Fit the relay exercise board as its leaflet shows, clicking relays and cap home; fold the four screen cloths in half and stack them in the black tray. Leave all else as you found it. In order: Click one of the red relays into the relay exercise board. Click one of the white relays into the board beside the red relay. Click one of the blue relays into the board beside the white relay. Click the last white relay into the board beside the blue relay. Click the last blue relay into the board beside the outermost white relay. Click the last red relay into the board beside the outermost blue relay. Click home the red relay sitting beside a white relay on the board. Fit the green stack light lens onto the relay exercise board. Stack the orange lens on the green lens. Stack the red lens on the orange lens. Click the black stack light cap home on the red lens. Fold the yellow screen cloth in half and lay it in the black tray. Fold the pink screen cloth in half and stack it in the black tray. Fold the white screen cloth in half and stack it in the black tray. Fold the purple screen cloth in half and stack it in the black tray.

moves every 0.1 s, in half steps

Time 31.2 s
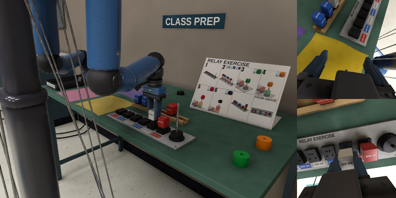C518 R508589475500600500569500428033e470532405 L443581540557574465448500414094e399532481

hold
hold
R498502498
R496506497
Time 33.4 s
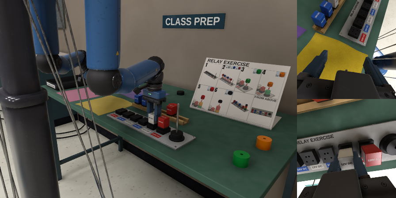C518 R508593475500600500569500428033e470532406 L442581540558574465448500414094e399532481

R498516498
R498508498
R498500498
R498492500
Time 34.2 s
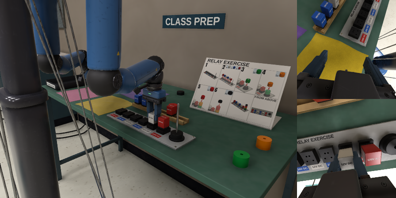C518 R507593475500600500569500428033e470532405 L443581540557574465448500414094e399532481

R500488500
R500480500
R498478500
R498484498
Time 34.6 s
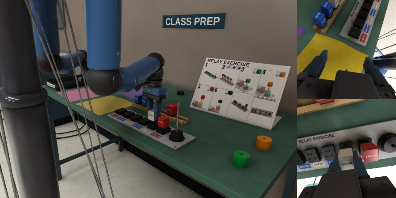C518 R507589475500600500569500428033e470532405 L443581540557574465448500414094e399532481

R500492498
R500494500
hold
R500500500
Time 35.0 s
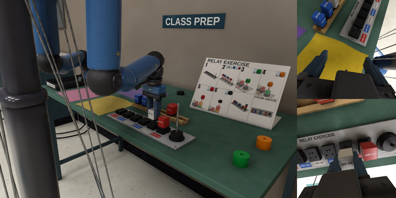C518 R507588475500600500569500428033e470532405 L443581540557574465448500414094e399532481

hold
hold
R500502500
R500508500
R500510500
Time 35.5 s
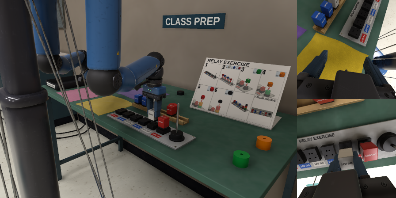C518 R507589475500600500569500428033e470532405 L443581540557574465448500414094e399532481

R500510500
R500510500
R500510500
R500512500
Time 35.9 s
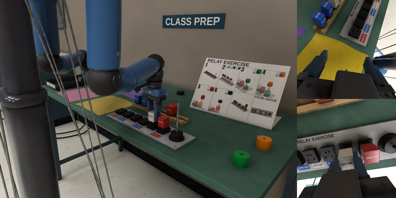C518 R507591475500600500569500428033e470532405 L443581540557574465448500414094e399532481

R500514500
R500516500
R500518500
R500522500
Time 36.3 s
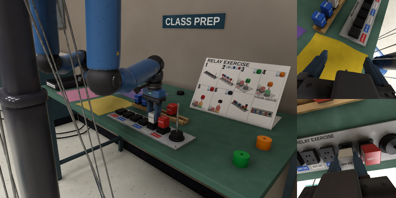C518 R507592475500600500569500428033e470532405 L443581540557574465448500414094e399532481

R500522500
R500522500
R500528498
R500530498
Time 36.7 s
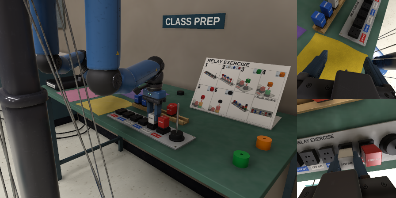C518 R508593475500600500569500428033e470532406 L442581540558574466448500414094e399532481

R500534498
hold
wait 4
R500526498
R498518498
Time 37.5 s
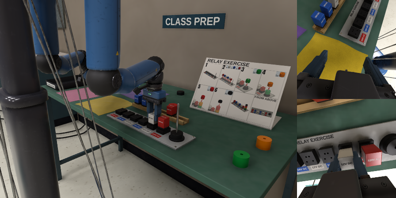C518 R508593475500600500569500428033e470532406 L442581540558574466448500414094e399532481

R498512498
R498506498
R498502500
R498498500
hold
R500496500
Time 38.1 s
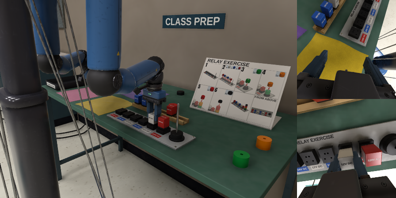C518 R508593475500600500569500428033e470532405 L443581540557574465448500414094e399532481

hold
hold
R498494500
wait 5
R498492498
hold
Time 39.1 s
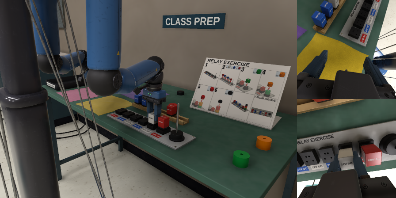C518 R508593475500600500569500428033e470532405 L443581540557574465448500414094e399532481

hold
hold
R498488500
R498480500
R498478500
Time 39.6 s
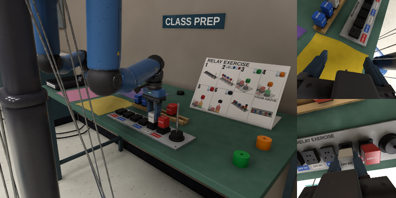C518 R508591475500600500569500428033e470532405 L443581540557574465448500414094e399532481

R498482498
R500490498
R500496500
hold
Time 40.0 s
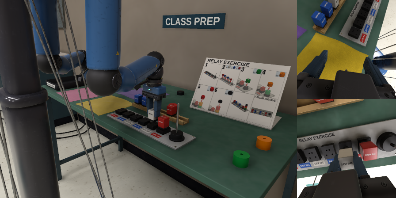C518 R507588475500600500569500428033e470532405 L443581540557574465448500414094e399532481

hold
hold
hold
R500502500
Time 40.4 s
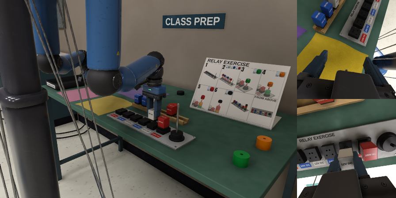C518 R507588475500600500569500428033e470532405 L443581540557574465448500414094e399532481

R500506500
R500510500
R500512500
R500510500
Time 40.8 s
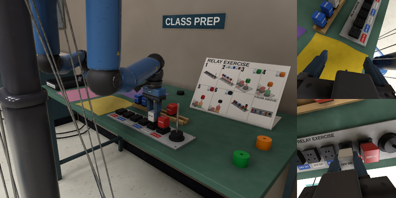C518 R508591475500600500569500428033e470532405 L443581540557574465448500414094e399532481

R500510500
R500512500
R500514500
R500516500
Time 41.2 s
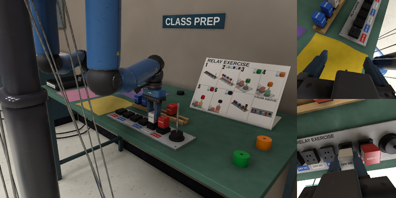C518 R507592475500600500569500428033e470532405 L443581540557574465448500414094e399532481

R500518500
R500522500
R500522498
R500522498
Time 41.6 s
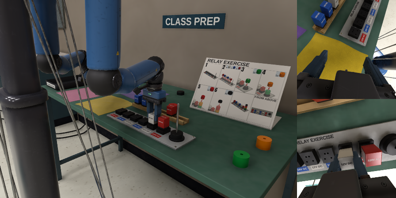C518 R508593475500600500569500428033e470532405 L442581540558574465448500414094e399532481

R500526498
hold
hold
R500520498
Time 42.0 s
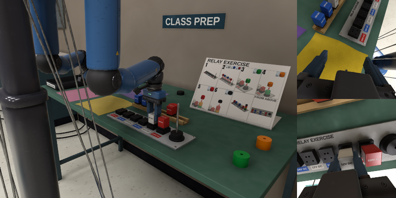C518 R508593475500600500569500428033e470532405 L442581540558574466448500414094e399532481

R498512498
R498506498
R498500498
R498498500
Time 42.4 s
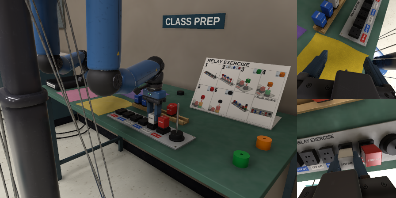C518 R508593475500600500569500428033e470532405 L443581540557574465448500414094e399532481

R498496500
hold
hold
hold
R498500500500500500513
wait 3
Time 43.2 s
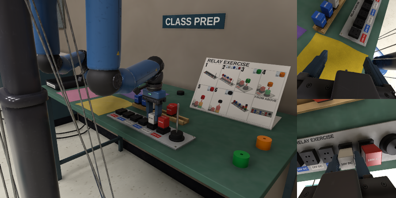C518 R507593475500600500569500428046e470532405 L443581540557574465448500414094e399532481

R500500500
hold
hold
hold
R500484498
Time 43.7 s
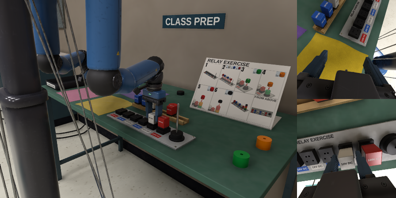C518 R507593475500600500569500428046e470532405 L443581540557574465448500414094e399532481

R500468500
R499452504
R498446510
R496462530
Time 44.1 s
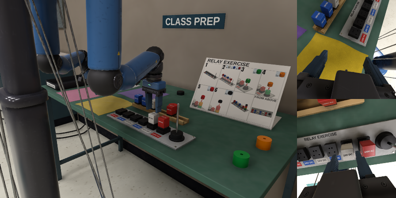C518 R507582477500600500569500428046e470532405 L443581540557574465448500414094e399532481

R493482552
R492494566
R491500570
R489502571
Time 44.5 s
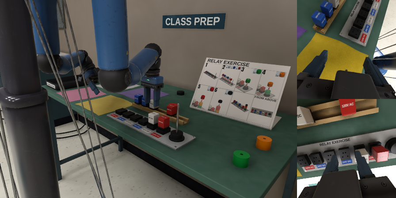C518 R505581491500600499569499428046e476533416 L443581540557574465448500414094e399532481

R489500569
R489500569
R489500569
R491500570
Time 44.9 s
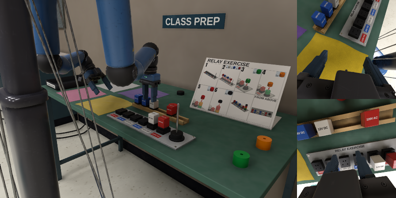C518 R503582507500600499569499428046e480531429 L443581540557574465448500414094e399532481

R491500572
R489500571
R489500569
R491500570
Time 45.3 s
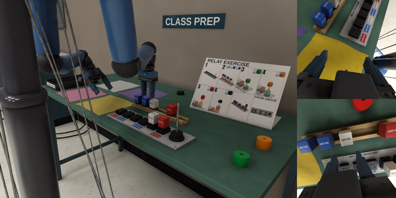C518 R501582522500600499569499428046e482528443 L443581540557574465448500414094e399532481

R490502567
R491506563
R492512556
R495532536
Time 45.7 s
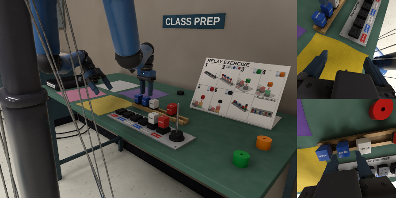C518 R499585536500600499569499428046e483522456 L443581540557574465448500414094e399532481

R497552516
R499550504
R500538498
R500520498
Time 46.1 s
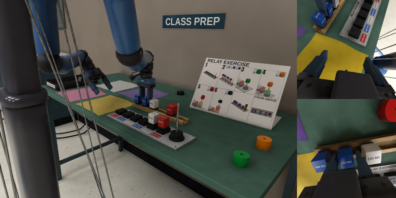C518 R499595536500600499569499428046e484520460 L443581540557574465448500414094e399532481

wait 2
R500498500500500500460
R500498500500500500460
R500500500500500500460
hold
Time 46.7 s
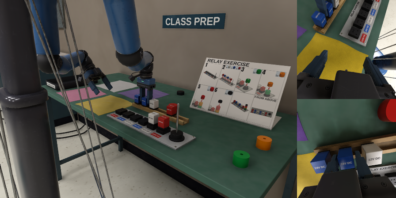C518 R499595536500600500569500428037e484520460 L443581540557574465448500414094e399532481

R500500500500500500464
hold
hold
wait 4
R500486500
